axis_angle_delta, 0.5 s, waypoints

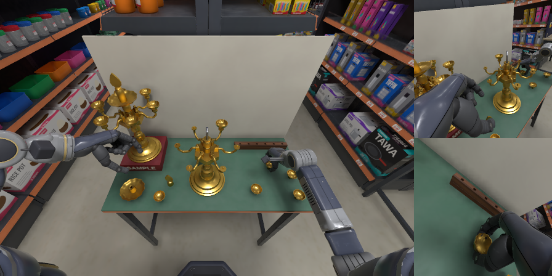R 543 -293 24, 1 0 -100, 100 -1 1, 30, tips 15 24 124, 24 68 125, 6 69 125, -10 40 60, -21 40 54. L 386 211 292, -6 -52 -85, -90 40 -18, 32, tips 15 -14 124, 15 -79 125, 6 -43 74, -10 -40 66, -21 -39 59. Base. Head 0 47. Camera 113 0 673, 68 0 -73, 0 -100 0

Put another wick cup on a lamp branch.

right position: 0.0 0.5 3.7; rotation: -0.74 0.13 0.66 0.7; gripper: 2.9; thumb: 0.0 0.1 0.0; index: 0.0 0.1 0.0; middle: 0.0 -0.1 0.0; ring: 0.0 0.1 0.3; little: 0.0 0.0 0.3
left position: 0.0 0.0 0.0; gripper: 3.2; thumb: 0.0 0.0 0.0; index: 0.0 0.0 0.0; middle: 0.0 0.0 0.0; little: 0.0 0.0 -0.1
